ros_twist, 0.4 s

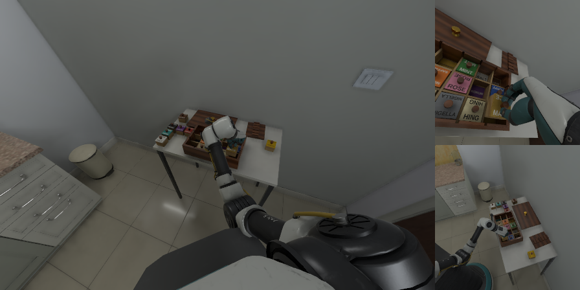R 523 -283 135, -2 1 -100, 53 -85 -2, 9, tips 15 35 124, 24 60 125, 6 58 125, -10 42 56, -22 41 51. Base. Camera 67 -30 699, 63 -23 -74, -35 -94 0

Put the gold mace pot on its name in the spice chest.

twist: {linear: {x: -0.001, y: 0.000, z: -0.028}, angular: {x: -0.01, y: 0.00, z: 0.01}}
gripper: {position: 0.000}
thumb: {thumb_x: 0.000, thumb_y: 0.000, thumb_z: 0.000}
index: {index_x: 0.000, index_y: 0.000, index_z: 0.000}
middle: {middle_x: 0.000, middle_y: 0.000, middle_z: 0.000}
ring: {ring_x: 0.000, ring_y: 0.000, ring_z: 0.000}
little: {little_x: 0.000, little_y: 0.000, little_z: 0.000}
cmd_vel: {linear: {x: 0.000, y: 0.000}, angular: {z: 0.000}}
